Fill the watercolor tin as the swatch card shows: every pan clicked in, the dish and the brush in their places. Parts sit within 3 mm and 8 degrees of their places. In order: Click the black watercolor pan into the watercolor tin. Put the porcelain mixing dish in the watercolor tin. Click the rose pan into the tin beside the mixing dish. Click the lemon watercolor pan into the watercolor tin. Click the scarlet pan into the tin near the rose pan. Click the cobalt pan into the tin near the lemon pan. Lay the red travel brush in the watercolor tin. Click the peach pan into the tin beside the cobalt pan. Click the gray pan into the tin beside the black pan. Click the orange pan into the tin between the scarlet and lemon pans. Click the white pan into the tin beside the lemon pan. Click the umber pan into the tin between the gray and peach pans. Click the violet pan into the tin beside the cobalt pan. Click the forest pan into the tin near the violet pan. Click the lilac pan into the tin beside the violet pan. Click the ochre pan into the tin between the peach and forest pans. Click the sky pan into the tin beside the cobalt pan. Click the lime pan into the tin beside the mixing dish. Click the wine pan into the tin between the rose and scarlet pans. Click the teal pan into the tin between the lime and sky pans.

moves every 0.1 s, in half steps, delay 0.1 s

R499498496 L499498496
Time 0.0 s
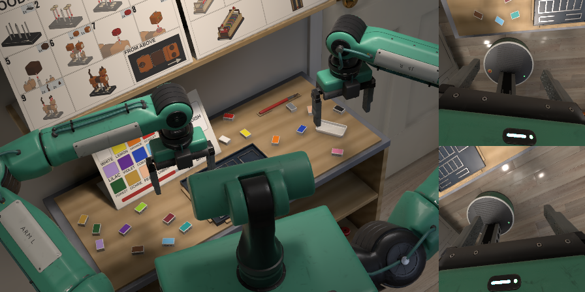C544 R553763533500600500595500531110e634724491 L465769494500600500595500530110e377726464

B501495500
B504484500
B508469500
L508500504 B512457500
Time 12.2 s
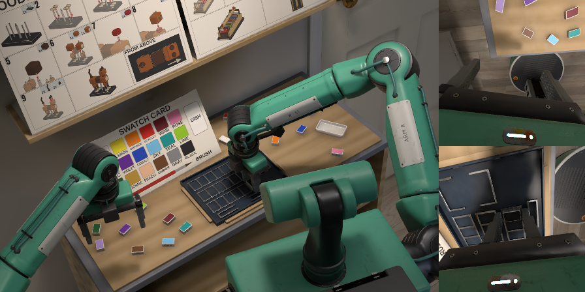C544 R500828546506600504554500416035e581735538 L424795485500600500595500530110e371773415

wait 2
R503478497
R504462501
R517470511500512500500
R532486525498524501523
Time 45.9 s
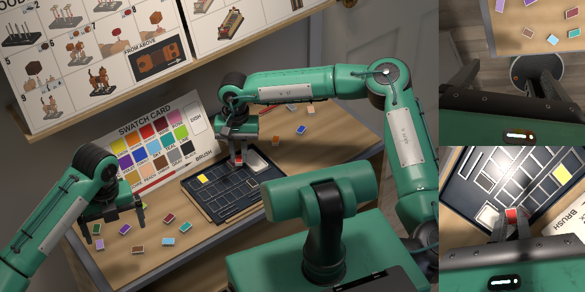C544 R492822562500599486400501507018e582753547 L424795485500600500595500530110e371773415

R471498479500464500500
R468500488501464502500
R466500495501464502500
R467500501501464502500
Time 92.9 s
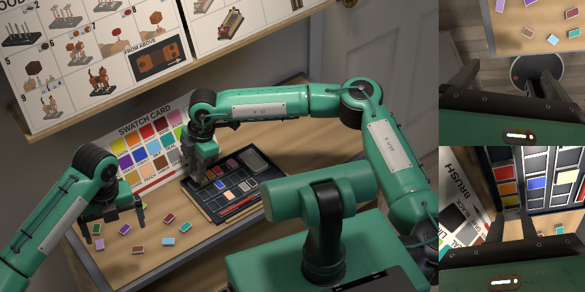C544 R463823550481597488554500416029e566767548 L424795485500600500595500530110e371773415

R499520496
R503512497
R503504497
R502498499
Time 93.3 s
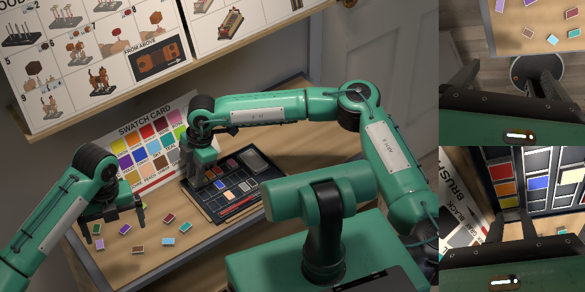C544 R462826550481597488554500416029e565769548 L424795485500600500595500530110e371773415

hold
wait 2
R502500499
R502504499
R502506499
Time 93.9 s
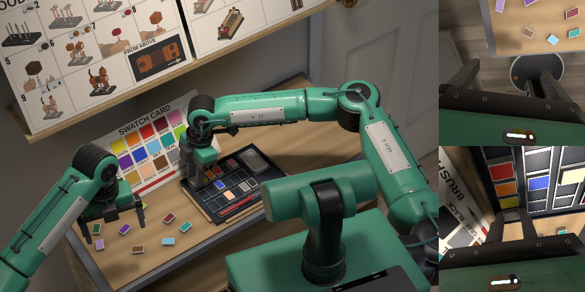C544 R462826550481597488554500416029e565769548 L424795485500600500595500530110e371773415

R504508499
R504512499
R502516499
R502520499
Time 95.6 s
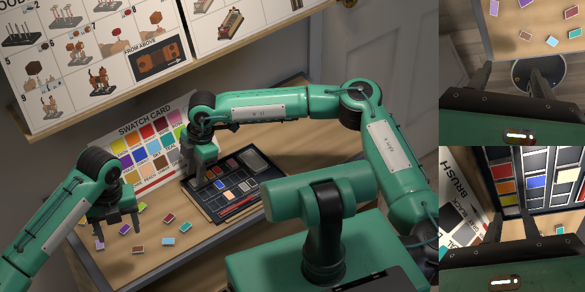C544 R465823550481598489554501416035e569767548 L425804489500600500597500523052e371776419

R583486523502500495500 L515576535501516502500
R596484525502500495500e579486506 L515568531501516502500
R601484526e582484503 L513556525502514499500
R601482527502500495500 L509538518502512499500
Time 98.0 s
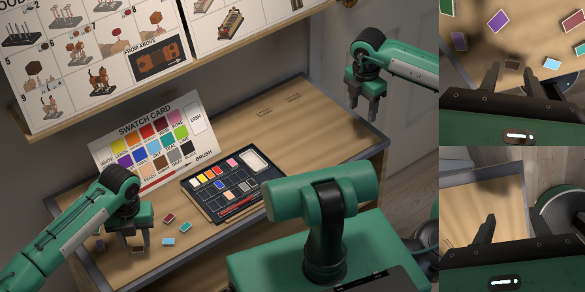C544 R575806583500600500554500416060e650764529 L429825499500600499600500505044e371781426

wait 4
R499498498 L501498496
hold
R499498498
hold
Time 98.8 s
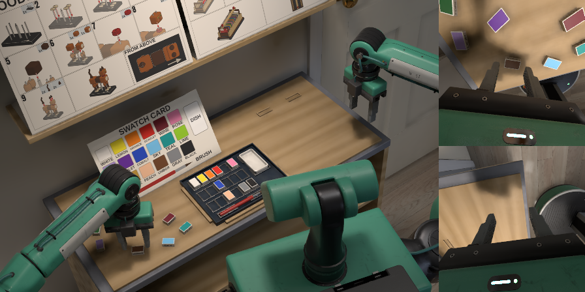C544 R575806583500600500554500416060e650764529 L429825498500600500600500505044e371781425

hold
L500516500
L501532502
L500526500
L502510499
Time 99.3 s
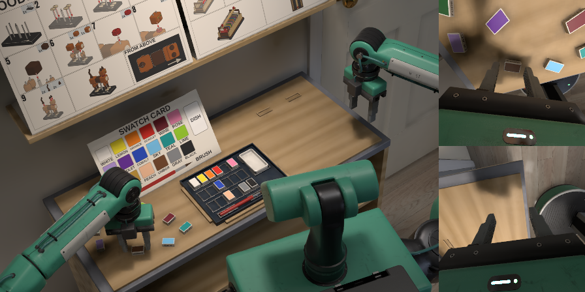C544 R575806583500600500554500416060e650764529 L429830499501600499600500505044e371783426

L501502497
hold
hold
L500500500500502500474
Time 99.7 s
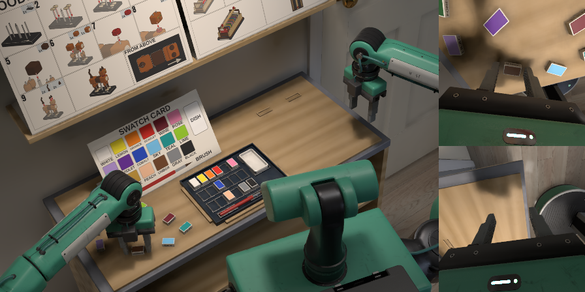C544 R575806583500600500554500416060e650764529 L429830499500600500600500505044e371783425

hold
L501498497
hold
L499496498
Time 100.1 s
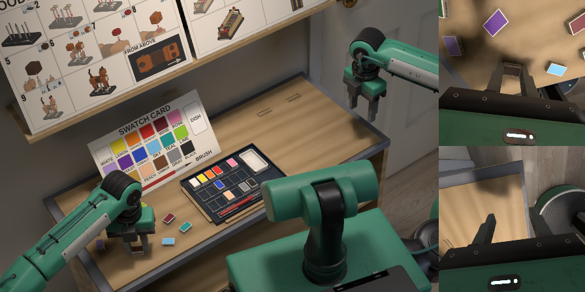C544 R575806583500600500554500416060e650764529 L429830499500600499600500504029e371783426

L500482500e501486504
L504468501
L518472508501512502500
L533484520500524500500
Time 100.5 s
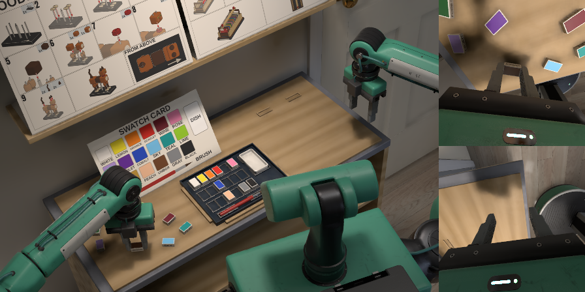C544 R575806583500600500554500416060e650764529 L431826500500600500600500501029e372781428

L553490536500532500500
L573492548500536500500
L585492554500536500500
L590492555502536499500e543490608
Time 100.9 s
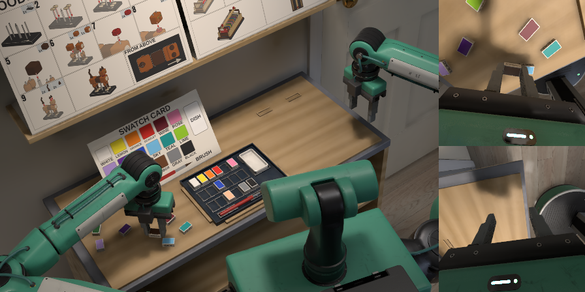C544 R575806583500600500554500416060e650764529 L445824510500600499597500475029e377780448

L591494557502536499500e548492604
L589496557502536499500e555494601
L589496557502536499500
L589496557502536499500
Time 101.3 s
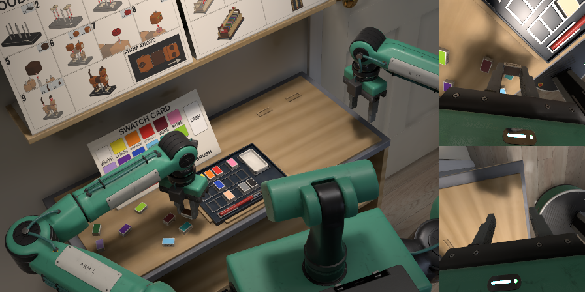C544 R575806583500600500554500416060e650764529 L465823523500600499586500449029e389778470

L589498557500536500500
L586500556500536500500
L577500549502536499500e568498565
L563500539502536499500e553498547
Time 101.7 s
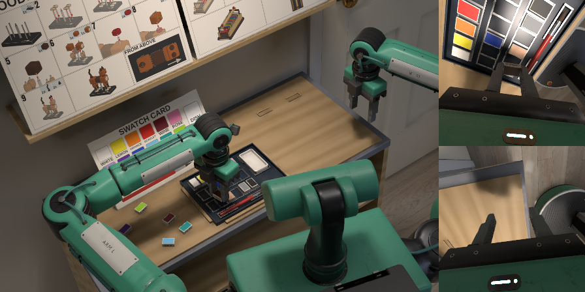C544 R575806583500600500554500416060e650764529 L484823535499600499569500427029e404778488

L542502528501532497500e542502534
L525508517501526497500
L511516507502514499500
L502520499
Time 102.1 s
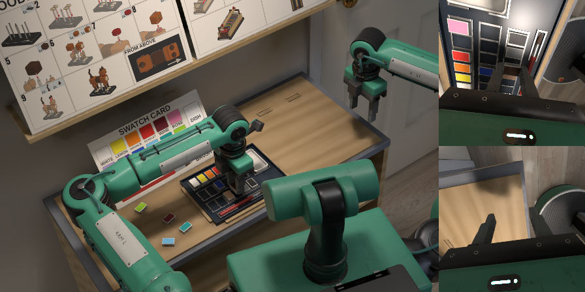C544 R575806583500600500554500416060e650764529 L491826540500600500554500416029e410779493

L499512498
hold
hold
L499498496
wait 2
L497502497500502500500
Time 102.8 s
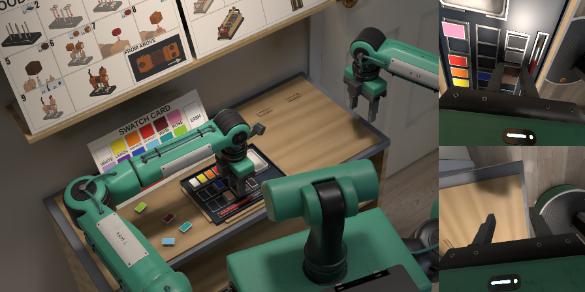C544 R575806583500600500554500416060e650764529 L491827540500600500554500416029e410780493

L497504497
L499508498
L499512498
L499516498
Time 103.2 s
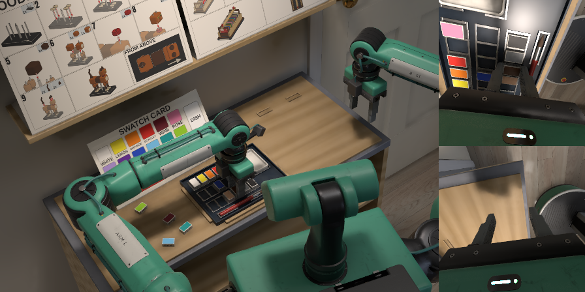C544 R575806583500600500554500416060e650764529 L491829540500600500553500415029e410780493

L499518496
L497520497
L499512496
L499502496
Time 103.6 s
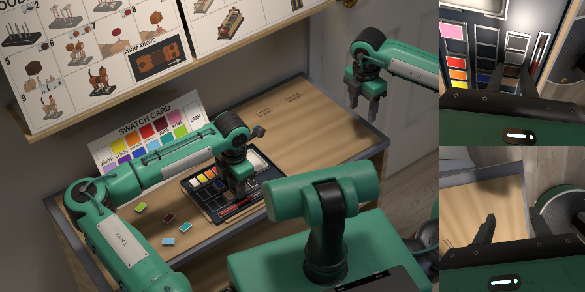C544 R575806583500600500554500416060e650764529 L491829540500600500553500415029e410781493

L499498496500500500510
L499496496500500500506
hold
L499498498
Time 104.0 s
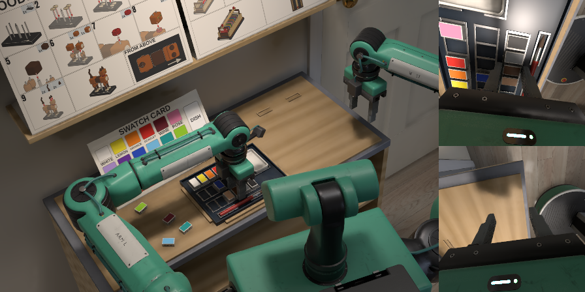C544 R575806583500600500554500416060e650764529 L491829539500600500553500415035e410781493

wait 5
L497498497
hold
hold
hold
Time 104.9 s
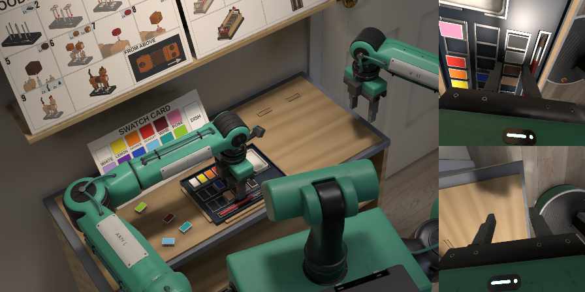C544 R575806583500600500554500416060e650764529 L491829539500600500553500415035e410781492

L499480498
L497462497500502500500
L485466493500512500500
L467482486500524500509
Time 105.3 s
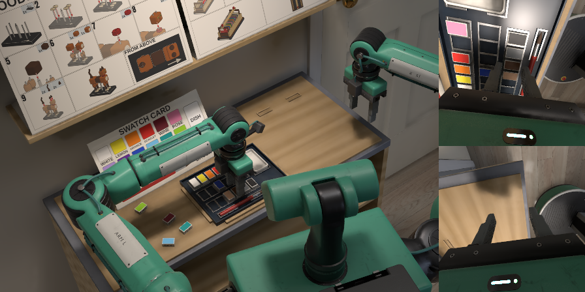C544 R575806583500600500554500416060e650764529 L489824539500600500550500413035e409778492

L444494480500532500500
L427496473500536500500e444504452
L415498469500538500500e439502441
L412498468500538500500e438502435
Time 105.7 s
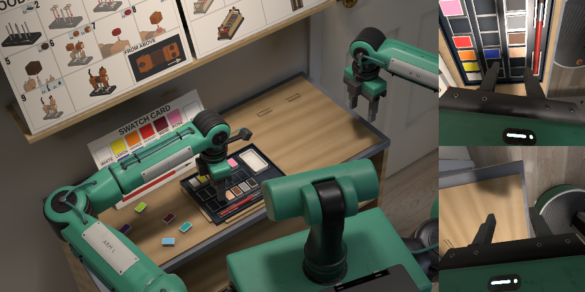C544 R575806583500600500554500416060e650763529 L474823534500600500525500403044e398779481

L411500466500538500500
L411500466500538500500
L412502468500536500500
L410502469500536500500
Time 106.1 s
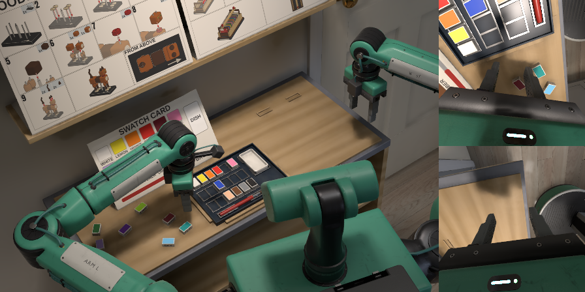C544 R575806583500600500554500416060e650764529 L455823527500600500496500400044e385781465

L409504467498538501500
L412504468498538501500e463504426
L412504468500538500500e466502423
L414504467500538500500
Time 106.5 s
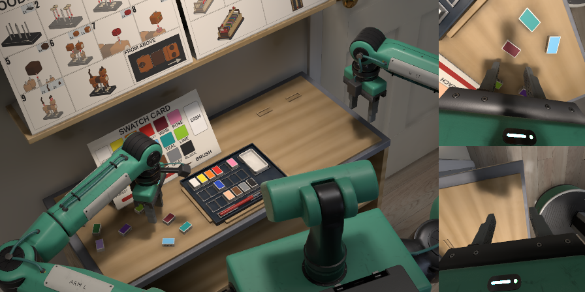C544 R575806583500600500554500416060e650764529 L435824520500600500468500405044e377782448

L423506470500538500500
L437506478501536502500
L456508484501532502500
L474512488500526500500
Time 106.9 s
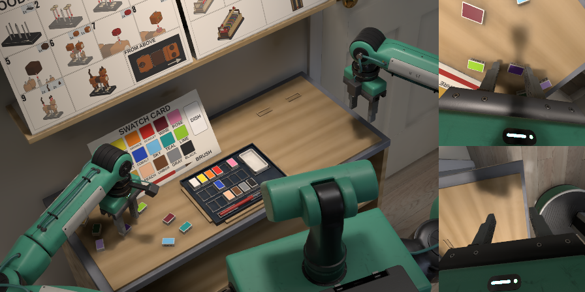C544 R575806583500600500554500416060e650764529 L421826515500600500443500418044e373784436

L487518494500514500500
L497522497
L501516497
hold
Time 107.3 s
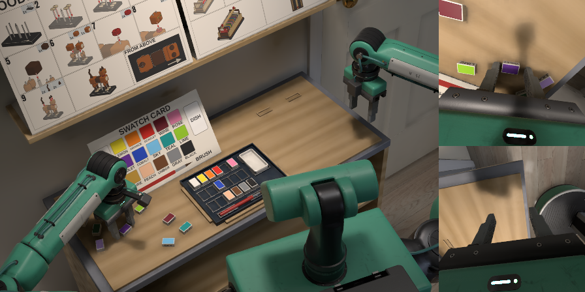C544 R575806583500600500554500416060e650764529 L419831515500600500438500421044e373785434

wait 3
L500498500
L503498501
L503498501500502500500
hold
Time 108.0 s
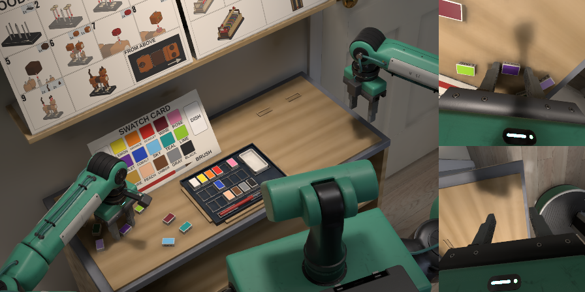C544 R575806583500600500554500416060e650764529 L420830515500600500438500421044e373785434

hold
L501498497500500500474
hold
hold
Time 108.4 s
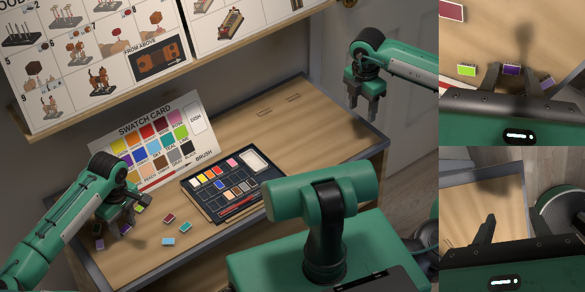C544 R575806583500600500554500416060e650764529 L420830515500600500438500422031e373785434

hold
L499496498
L499482498
L502468499500498500500
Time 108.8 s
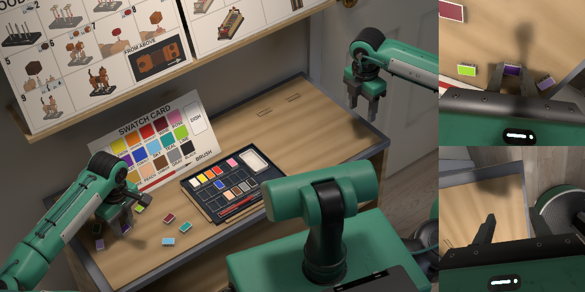C544 R575806583500600500554500416060e650764529 L420830515500600500438500422029e373785434

L514472503500486500500
Re495500504 L525484510500474500500e508488529
L542490521500468500500
L557492528500464500500
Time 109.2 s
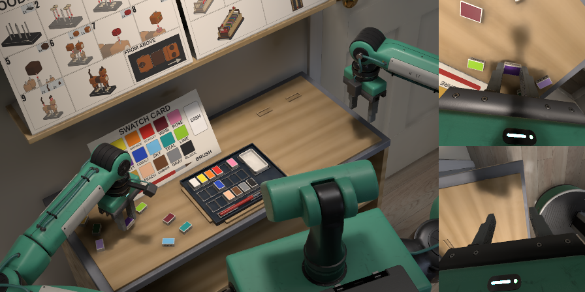C544 R575806583500600500554500416060e650764529 L425825518500600500452500412029e374783440

L567494531500462500500
L569492533500462500500
L569494533500464500500
L569494533502464499500e533492567
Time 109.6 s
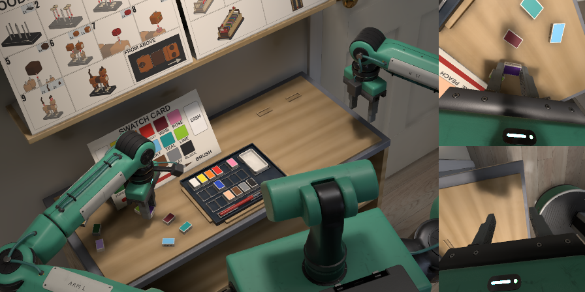C544 R575806583500600500554500416060e650764529 L440824525500600499479499402029e380782455

L567496533502462499500e533490563
L567496533500462500500e538490565
L569498533500462500500
L569498533502462499500
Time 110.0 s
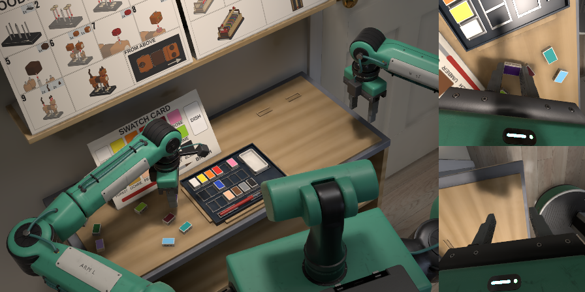C544 R575806583500600500554500416060e650763529 L455823533500600499508499400029e388780469

L567498533502464499500
L565498532500464500500
L559500528500462500500
L549502523502462499500
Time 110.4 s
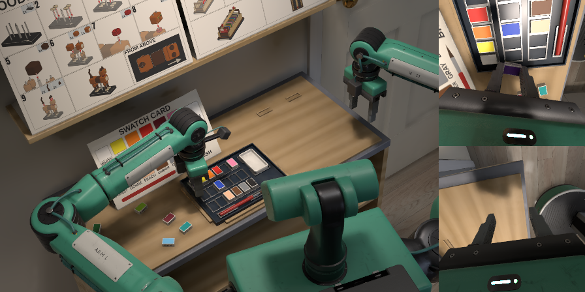C544 R575806583500600500554500416060e650763529 L469823540500600499536499407029e397780481

L533504514502468499500
L520506508500474500500e516496515
L510514503500484500500
L502518499
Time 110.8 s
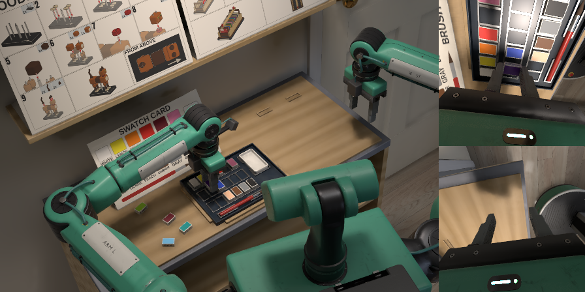C544 R575806583500600500554500416060e650764529 L475825543500600500553500415029e401779485

L499512496
hold
hold
hold
hold
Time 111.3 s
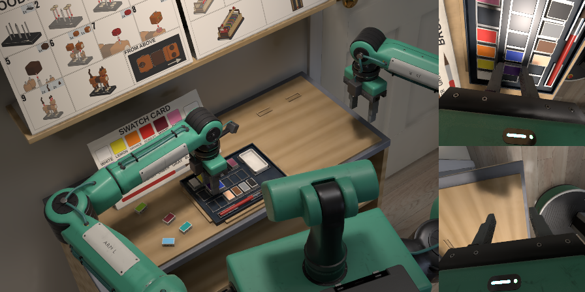C544 R575806583500600500554500416060e650764529 L475827543500600500553500415029e401780485

hold
L497500497
hold
hold
L499498498
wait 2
L499500498
L499504498
L499506498
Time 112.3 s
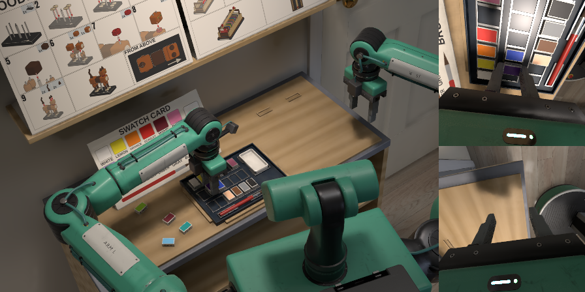C544 R575806583500600500554500416060e650764529 L474828543500600500553500415029e401781485

L499508498
L499514498
L499518496
L499520496
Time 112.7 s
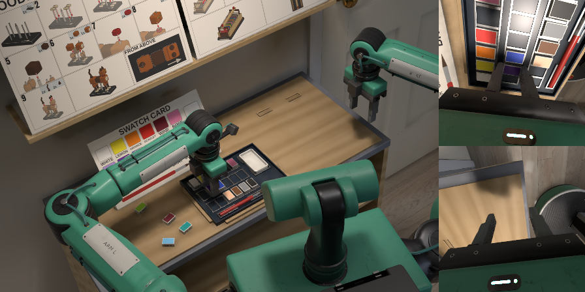C544 R575806583500600500554500416060e650764529 L474829543500600500553500415029e401782485

hold
L497508499
L499500498498500501510
L499498498500500500506
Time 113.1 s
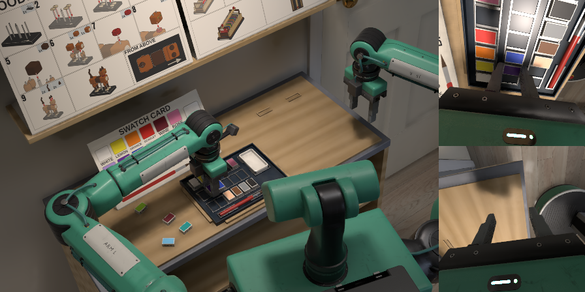C544 R575806583500600500554500416060e650764529 L474829543500600500553500415029e401782485

hold
hold
hold
hold
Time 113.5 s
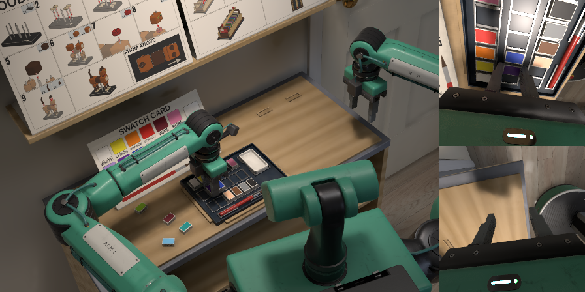C544 R575806583500600500554500416060e650764529 L474829543500600500553500415035e401782485

hold
hold
L499478496
L494462496
L483468493500506500500
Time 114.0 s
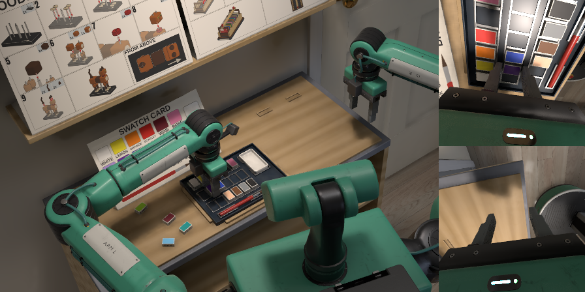C544 R575806583500600500554500416060e650764529 L474828543500600500553500415035e401781485

L467484486500512500506
L443492478500516500500
L423496470500518500500e451500445
L414498467499518498500e447498436
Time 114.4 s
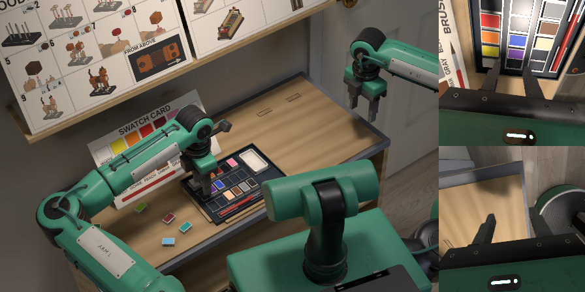C544 R575806583500600500554500416060e650764529 L465823540500600500545500411041e393779476

L409498467500518500500e448508432
L409500465500518500500e455510433
L409500465500518500500e459506432
L409502465500518500500e462504431
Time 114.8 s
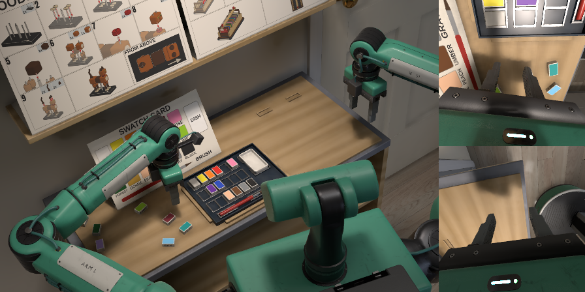C544 R575806583500600500554500416060e650764529 L445823532500600500532500405041e382780460

L409502465500518500500
L409504467500518500500
L409504467498518501500
L409506465498518501500
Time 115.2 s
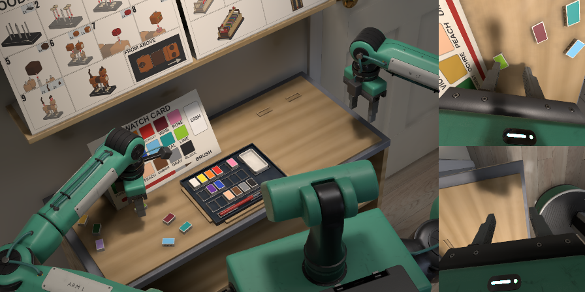C544 R575806583500600500554500416060e650764529 L428824526501600500520500402041e377782448

L411504466501518502500
L423504470501518502500
L437506474500516500500
L455508482500514500500e496496470
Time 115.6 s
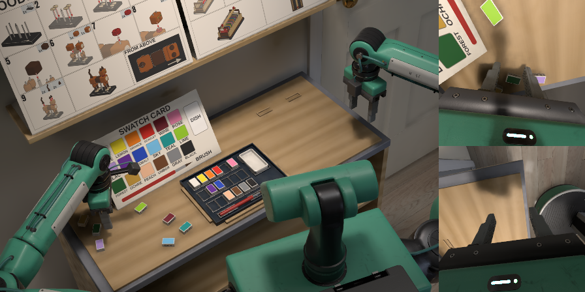C544 R575806583500600500554500416060e650764529 L407825519500600500504500400041e372784431

L473510489501512502500e496498484
L488516496501508502500e498508494
L497524497e500508500
L499516498
